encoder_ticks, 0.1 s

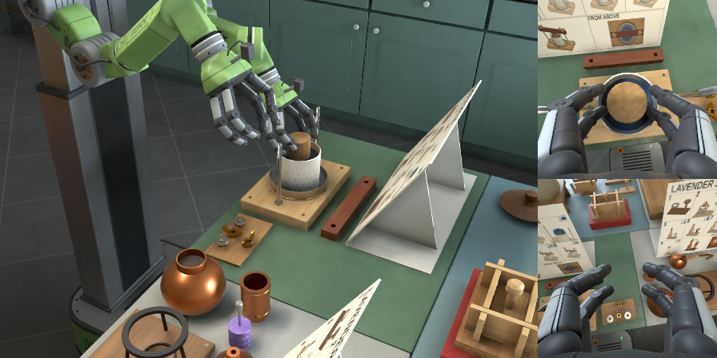R joints 9 -31 73 89 36 -110 125, 545 -264 1140, 64 -8 -77, -13 -99 -1, 42, tips 18 -29 147, 18 29 147, -18 29 146, -18 -29 147. L joints -30 -40 68 70 8 -77 136, 490 29 946, 56 -7 -82, -14 -99 -1, 60, tips 18 38 147, 18 -38 147, -18 -37 146, -18 38 146. Torso joints 824. Base. Camera 1012 -1087 1676, -39 73 -56, 88 48 1
2145,1691,2874,3060,2459,800,3470,42,18,-29,147,18,29,147,-18,29,146,-18,-29,147,1710,1589,2816,2847,2135,1167,3591,60,18,38,147,18,-38,147,-18,-37,146,-18,38,146,824,0,0,2048

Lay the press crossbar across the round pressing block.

2145,1691,2874,3060,2459,800,3470,42,18,-29,147,18,29,147,-18,29,146,-18,-29,147,1710,1578,2840,2861,2149,1135,3596,60,18,38,147,18,-38,147,-18,-38,146,-18,39,146,825,0,0,2048
